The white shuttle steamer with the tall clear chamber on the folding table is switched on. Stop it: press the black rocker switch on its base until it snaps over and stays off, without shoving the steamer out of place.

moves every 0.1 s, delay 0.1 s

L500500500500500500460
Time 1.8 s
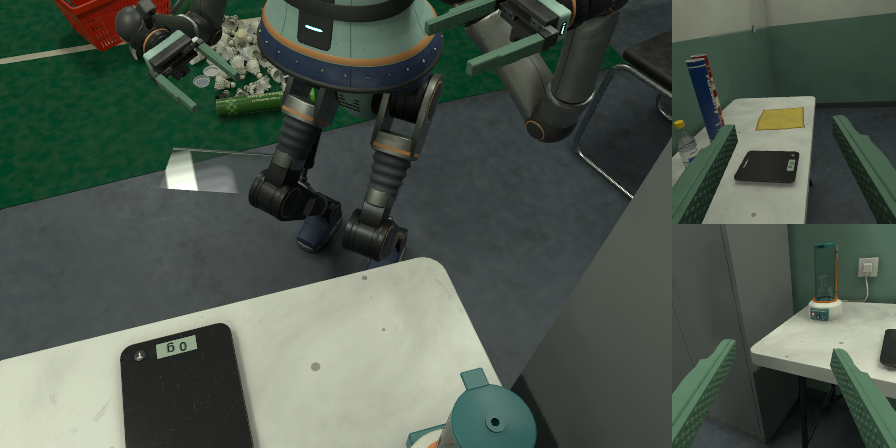C552 R449654440570507429429518432080e424688540 L534602397411507455455501589080e594667440

L499506495501498499460
L497514488504494498460
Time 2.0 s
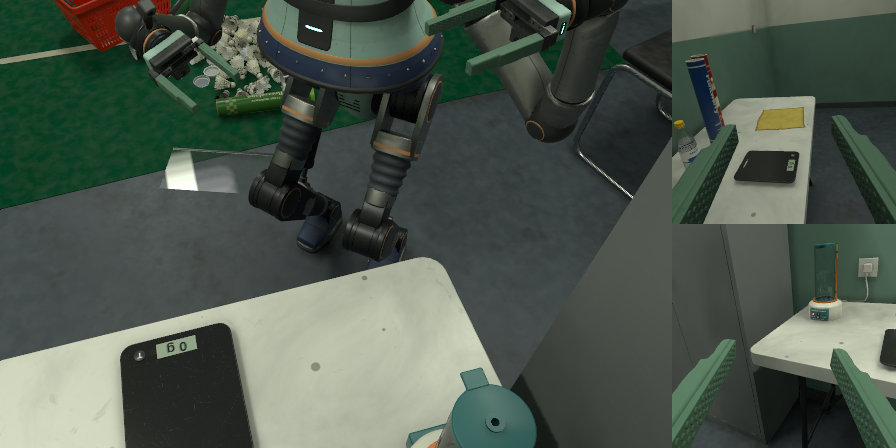C552 R449654440570507429429518432080e424688540 L534602397411507455455501589074e594667440

L494524480507491497460
L492532473509488496460
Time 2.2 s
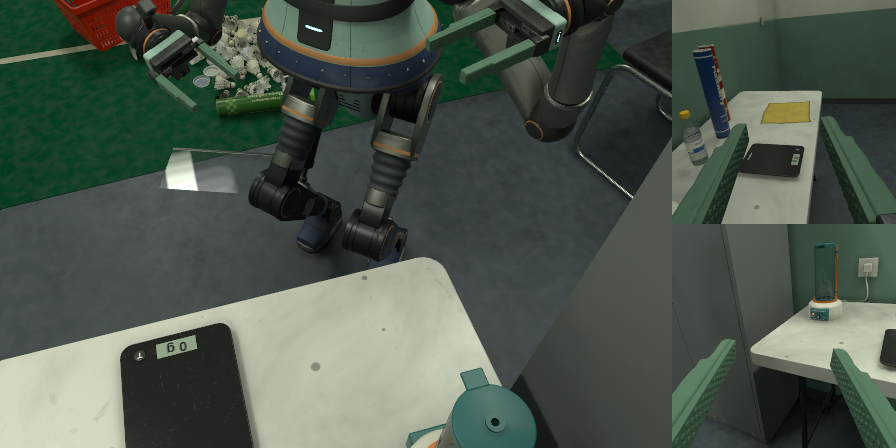C552 R449654440570507429429518432080e424688540 L533606394414511450450498586056e594668441

L491537470510485495460
L491539469510484495460
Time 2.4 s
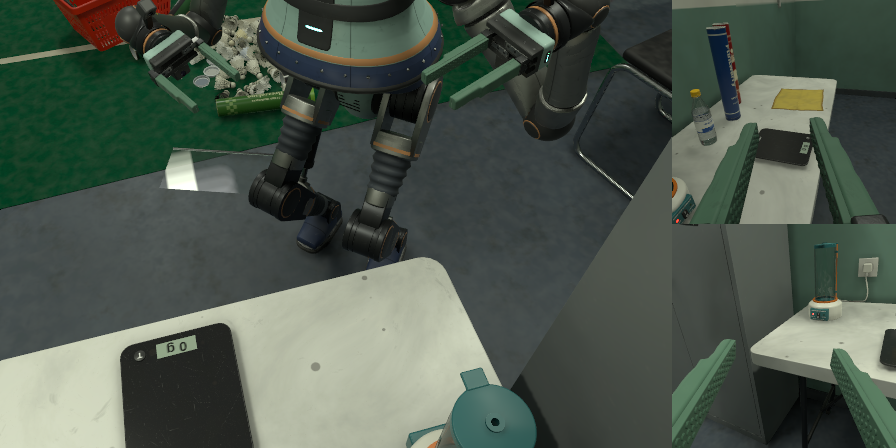C552 R449654440570507429429518432080e424688540 L531614387419517443442494581038e594669443

L492539469510485495467
L494539468510485495500
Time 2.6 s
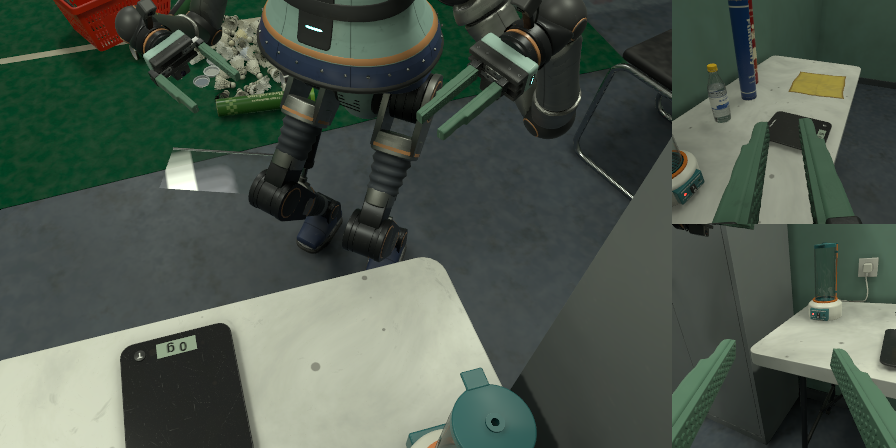C552 R449654440570507429429518432080e424688540 L529620382425523438435491575025e595670445

L494538469510485495500
L494538469510484494500
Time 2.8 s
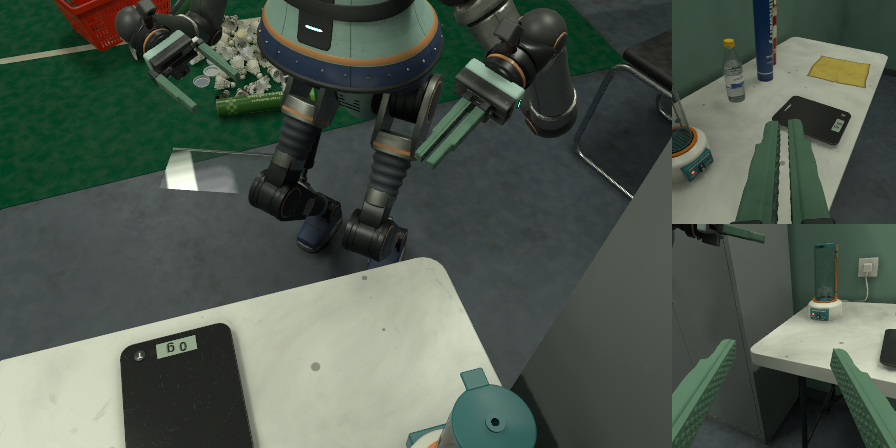C552 R449654440570507429429518432080e424688540 L528629375433530432427488567007e595669445

L495537469510484494500
L496538469510485495500
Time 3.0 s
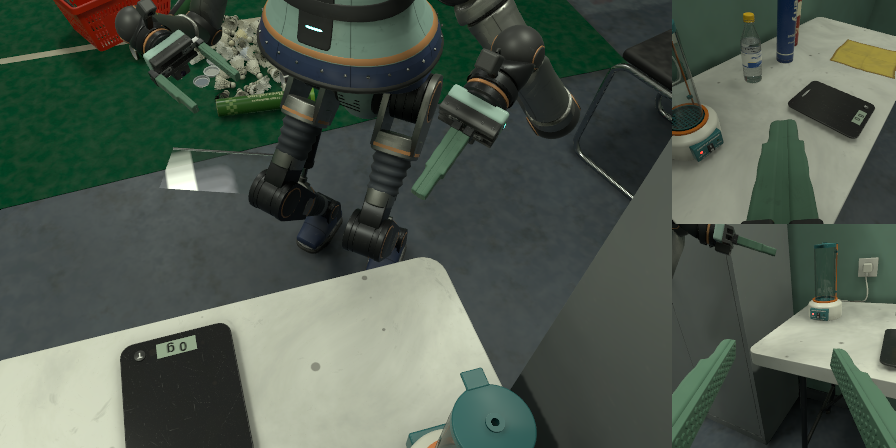C552 R449654440570507429429518432080e424688540 L526639367445541427417487554000e596668443

L497539469510485495500
L497538469510484495500e479501480
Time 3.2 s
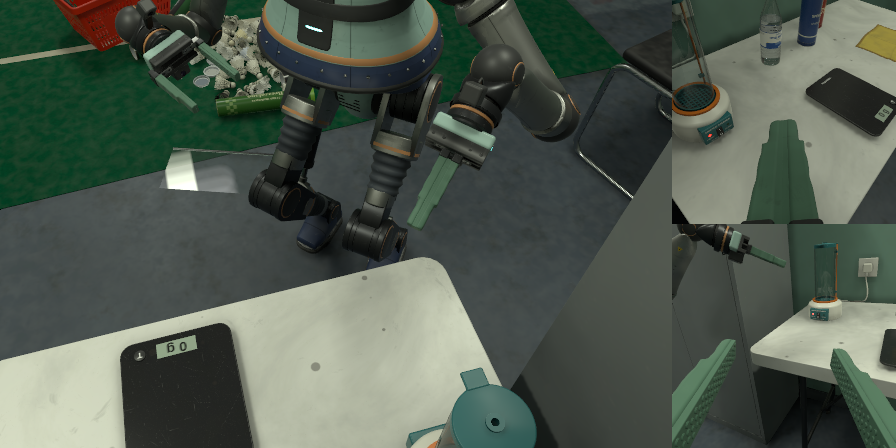C552 R449654440570507429429518432080e424688540 L525648360455548425411486544000e594666439

L498537469510485495500e474502480
L499538469511485495500
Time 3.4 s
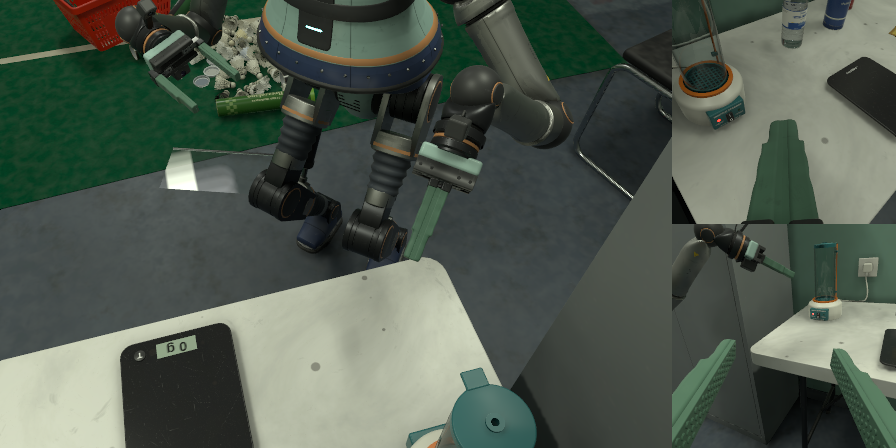C552 R449654440570507429429518432080e424688540 L525656354466555424406487532000e590667435

L500538469510484495500
L500537470510485494500e475495480
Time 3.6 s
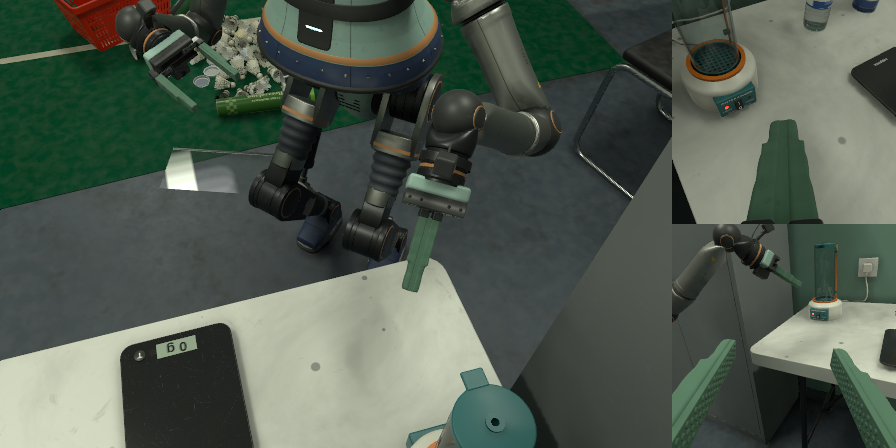C552 R450654440570508429429518432080e424688540 L525664347477563426403488521000e584667431

L502537470510485494500e482485477
L504536470510485495500e486479476
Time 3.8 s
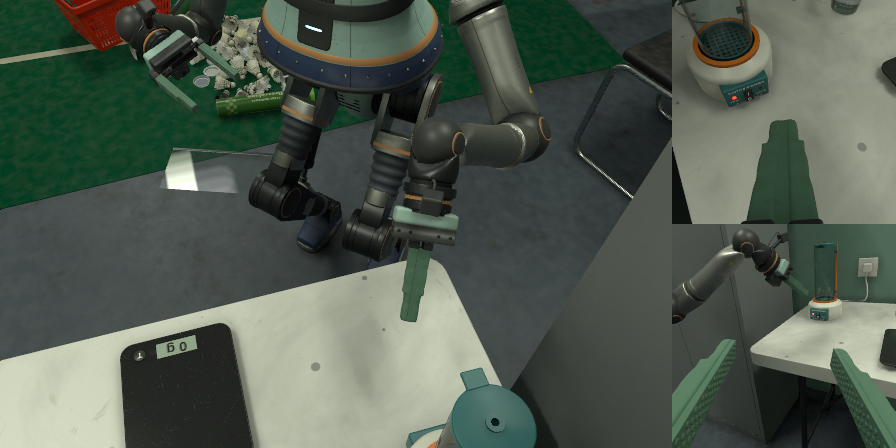C552 R449654440570507429429518432080e424688540 L525673341488569429401492509000e578666427

L506533472509486496500e485479478
L507528476508488496500e485481481
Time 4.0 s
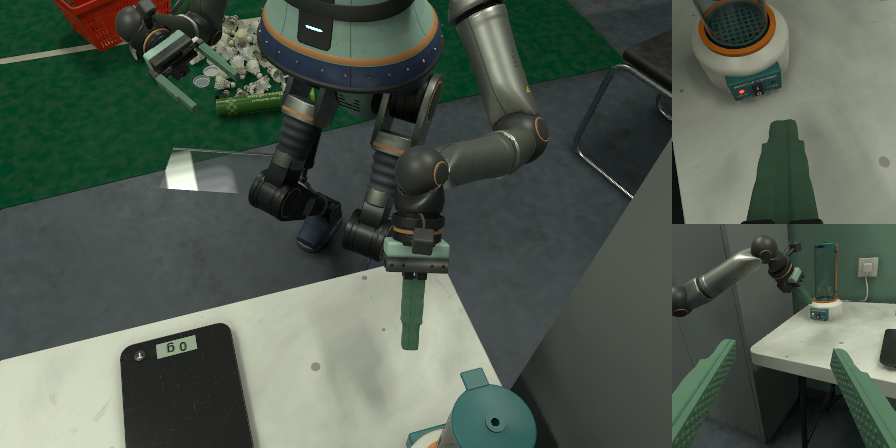C552 R449654440570507429429518432080e424688540 L526681334498575433400495497000e575662422

L506521482506491497500e487485486
L505514487504494499500e490490491
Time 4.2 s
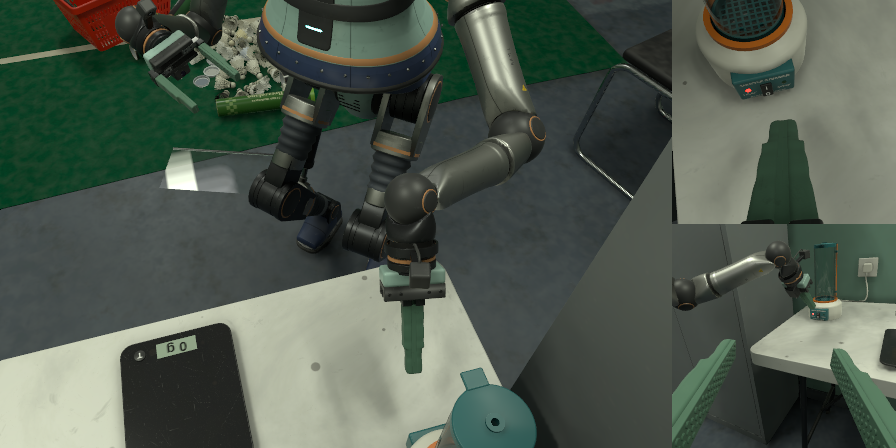C552 R449654440570507429429518432080e424688540 L527686330506578438401499489000e572658417

L503507493502496500500e494494495
hold
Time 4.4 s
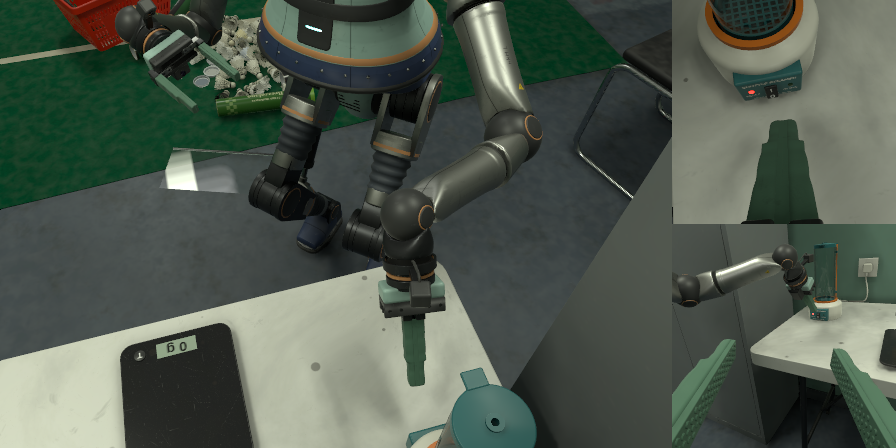C552 R449654440570507429429518432080e424688540 L528689327509580440401500485000e569655415

hold
L500501499
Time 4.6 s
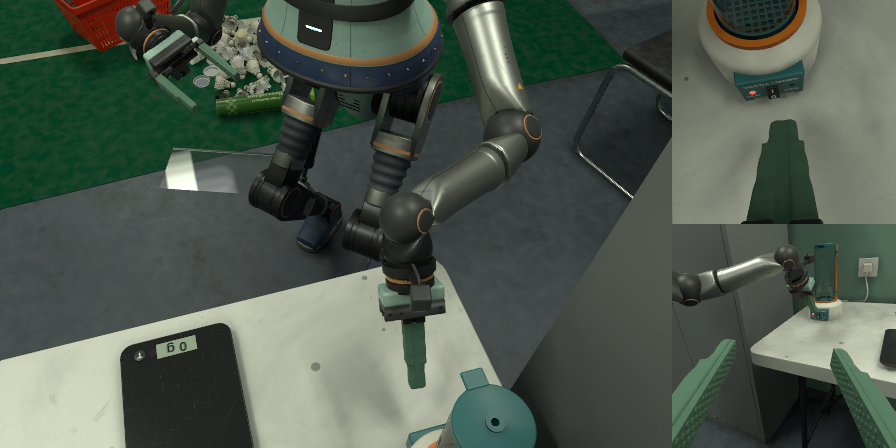C552 R449654440570507429429518432080e424688540 L528689327510580440401500484000e569655415

L502509496e502498499
L504517493e503495498
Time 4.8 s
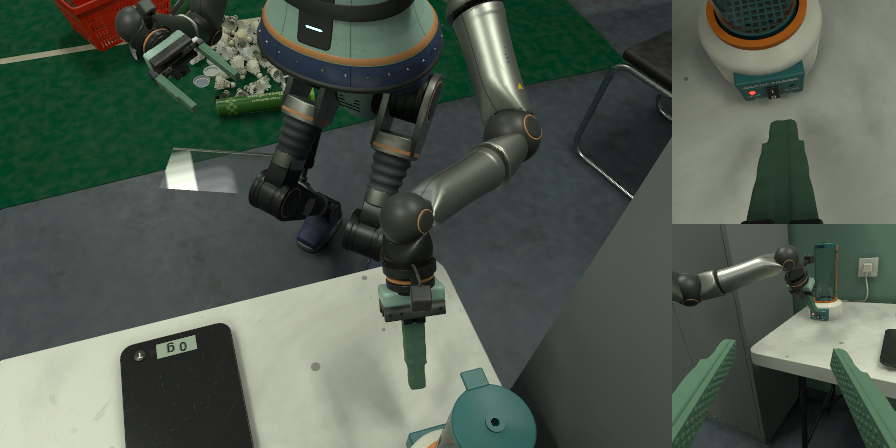C552 R449654440570507429429518432080e424688540 L528689327509580440401500484000e569655415

L507523489e503494497
L507524487e499496497
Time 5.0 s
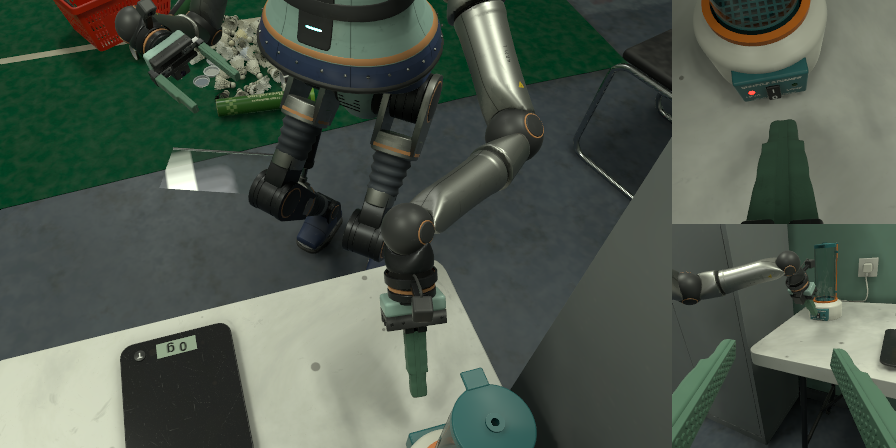C552 R449654440570507429429518432080e424688540 L529694325510580440401500484000e569654414

L506520486
L504512488500501500500
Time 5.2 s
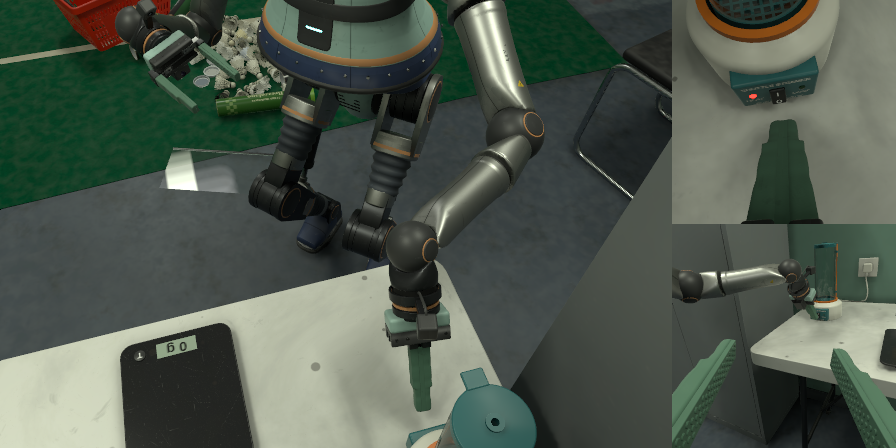C552 R449654440570507429429518432080e424688540 L531699322510580440401500484000e569653414

L503506490
L503502492e496494496
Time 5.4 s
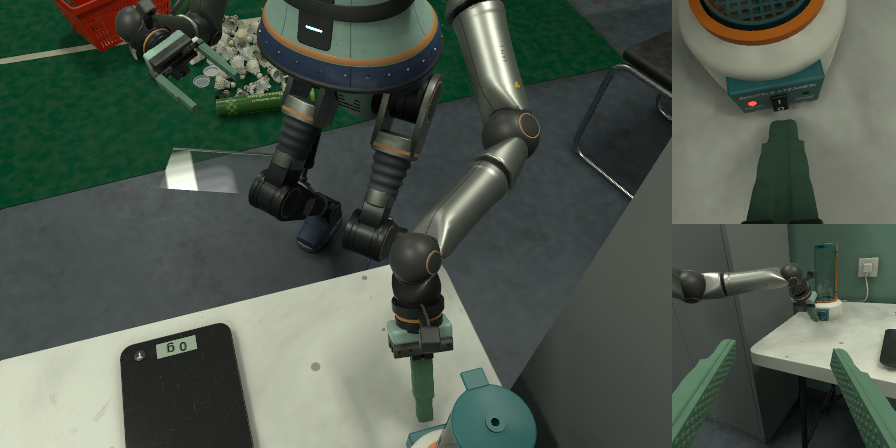C552 R449654440570507429429518432080e424688540 L532702319509580441401500484000e567653413

L502500494500500500500e498493496
L502499495e498494496
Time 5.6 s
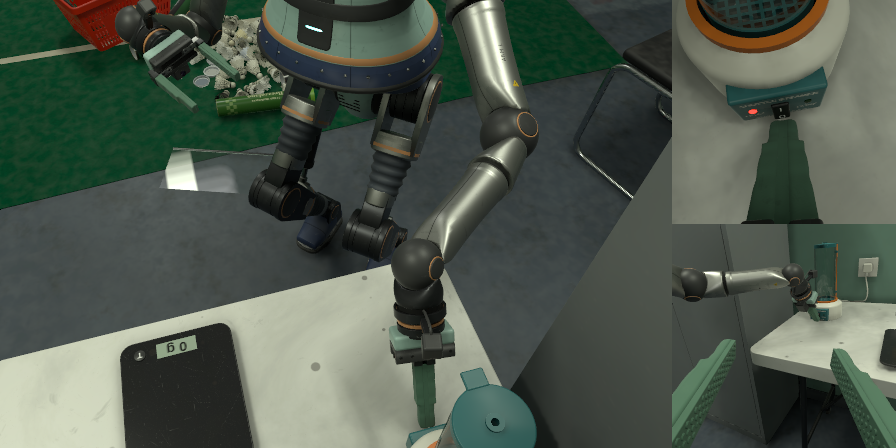C552 R449654440570507429429518432080e424688540 L532702318509580441401500485000e566652413

hold
hold
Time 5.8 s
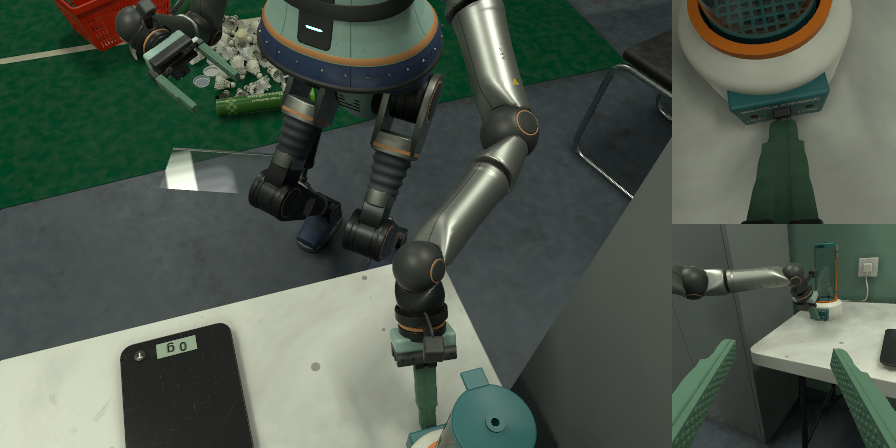C552 R449654440570507429429518432080e424688540 L532702317509580441401500484000e566651412

hold
L499497507
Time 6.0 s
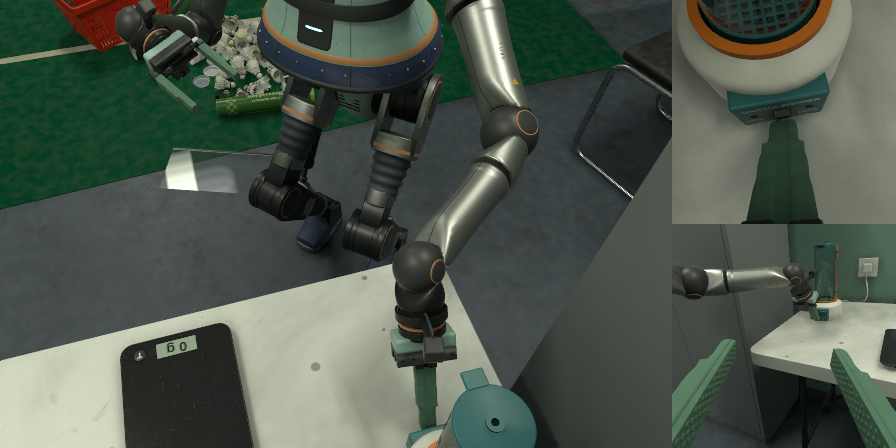C552 R449654440570507429429518432080e424688540 L532702317509580441401500484000e566650412

L497493515500500500540
L495486524500500500540
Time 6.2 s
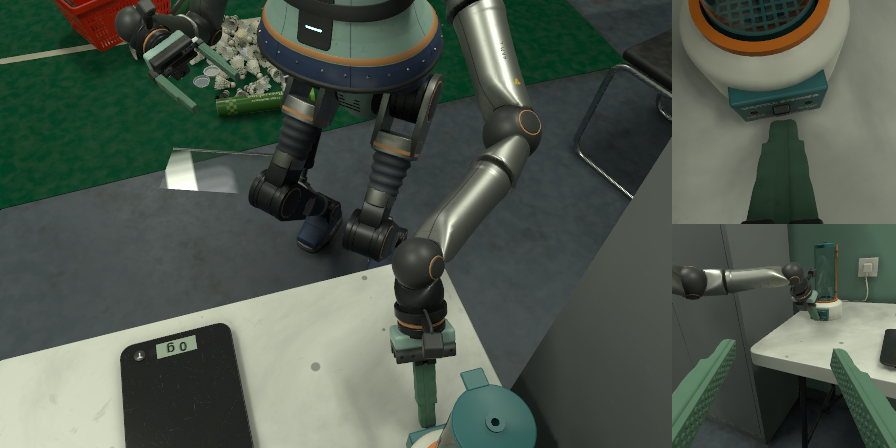C552 R449654440570507429429518432080e424688540 L532701319509580440401500485000e567650412

L493479527500500500540
L493474527500500500540
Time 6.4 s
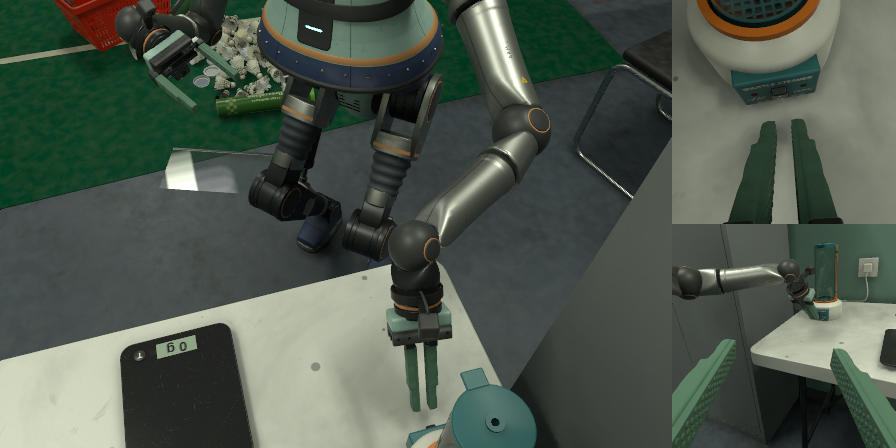C552 R449654440570507429429518432080e424688540 L531697324509580440401500485017e571651413

L494471525501500500540
L495471521501499500540
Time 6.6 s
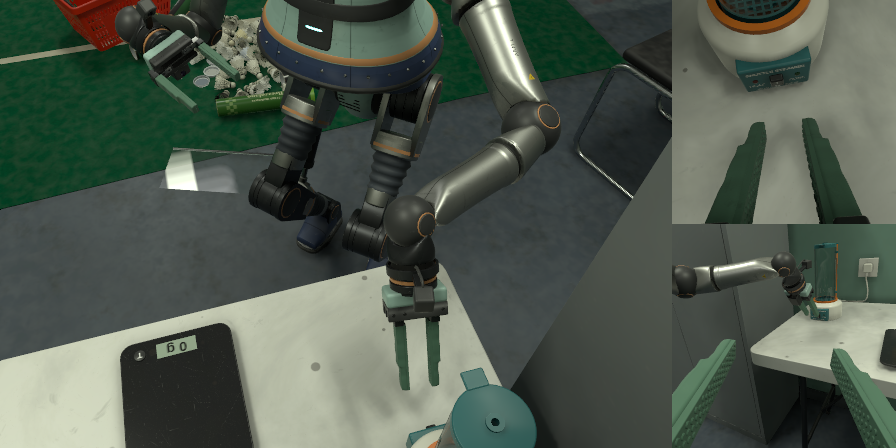C552 R449654440570507429429518432080e424688540 L529691330509579440401500485035e575650414

L496474516501499500540
L497479512500500500532
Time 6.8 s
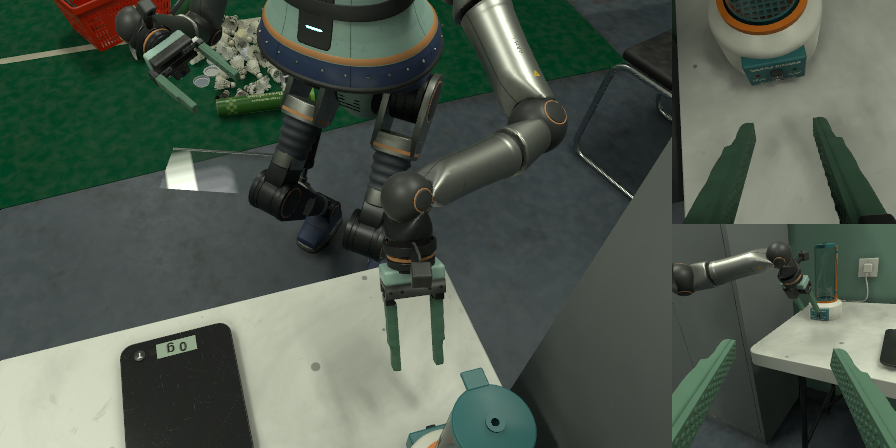C552 R449654440570507429429518432080e424688540 L528686333509580440401500484048e577648414

L498485508
L499492504
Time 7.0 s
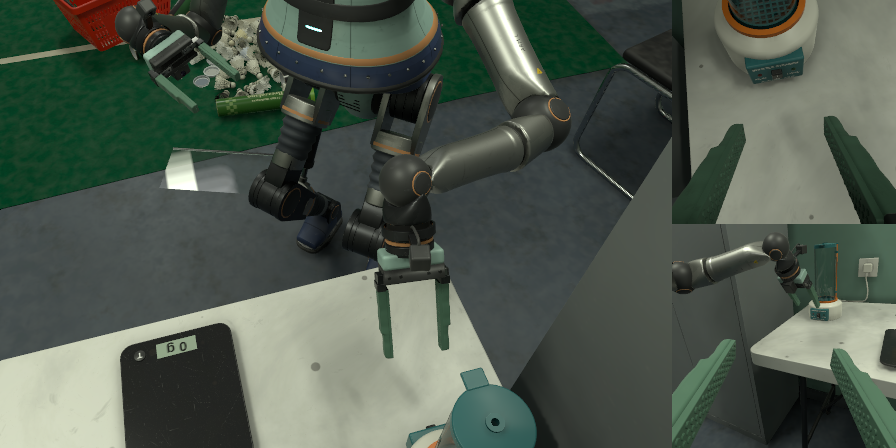C552 R449654440570507429429518432080e424688540 L527681336509580440401500485071e578647414

hold
hold
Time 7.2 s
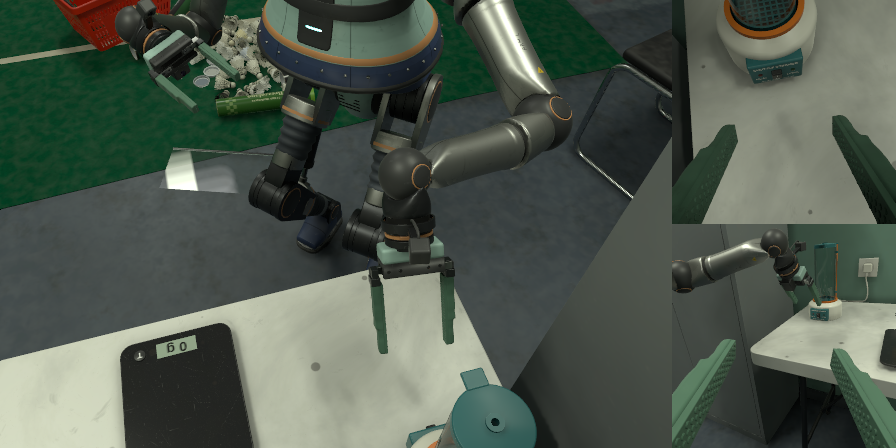C552 R449654440570507429429518432080e424688540 L527679337509580440401500484080e578647414

hold
hold
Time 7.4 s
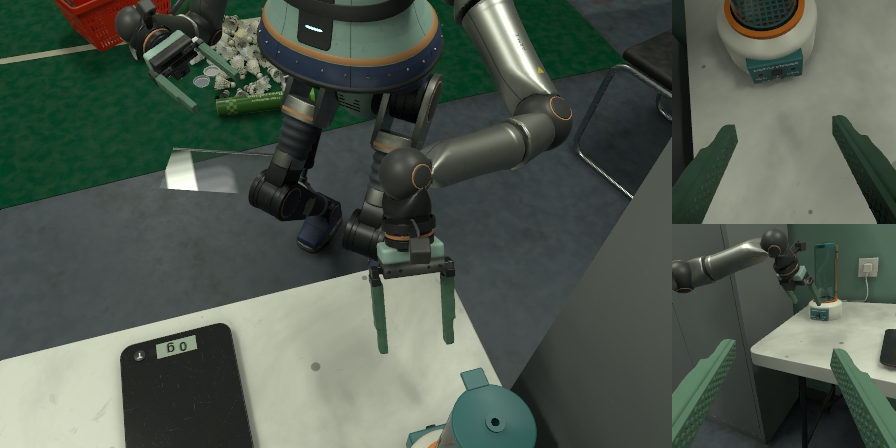C552 R449654440570507429429518432080e424688540 L527679337509580440401500484080e578647414

hold
hold
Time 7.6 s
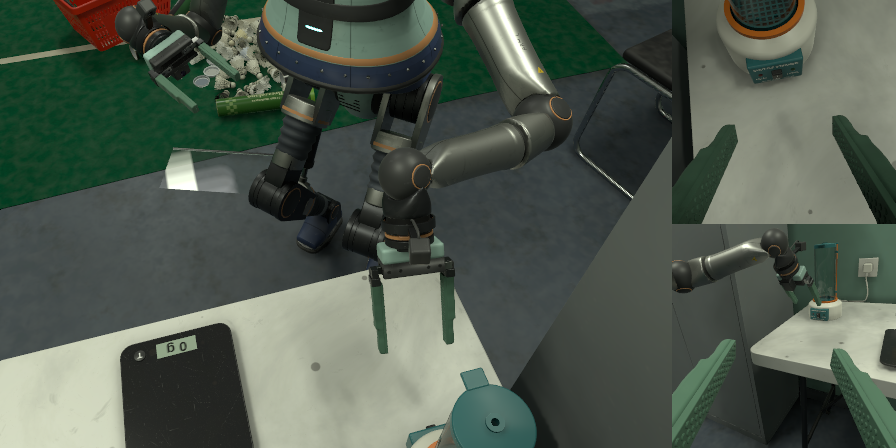C552 R449654440570507429429518432080e424688540 L527679337509580440401500484080e578647414

hold
hold
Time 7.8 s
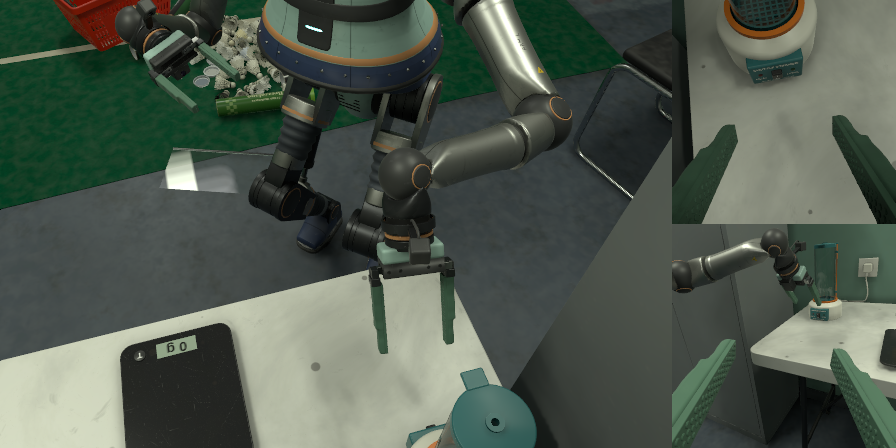C552 R449654440570507429429518432080e424688540 L527679337509580440401500484080e578647414

hold
hold
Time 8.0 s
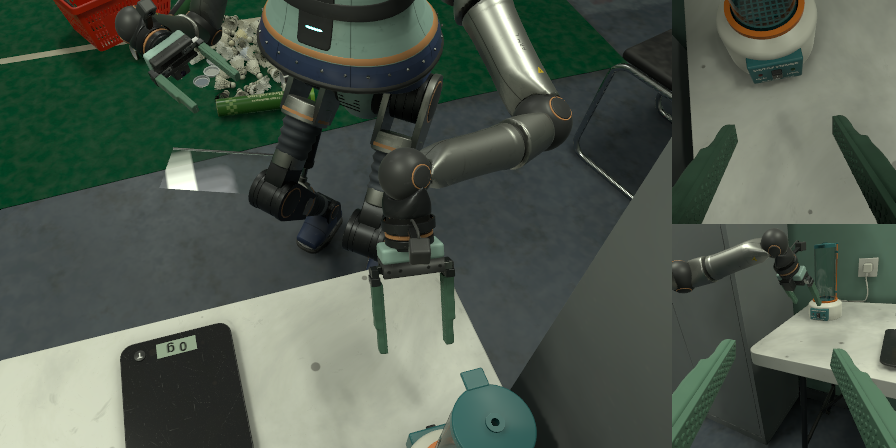C552 R449654440570507429429518432080e424688540 L527679337509580440401500484080e578647414

done
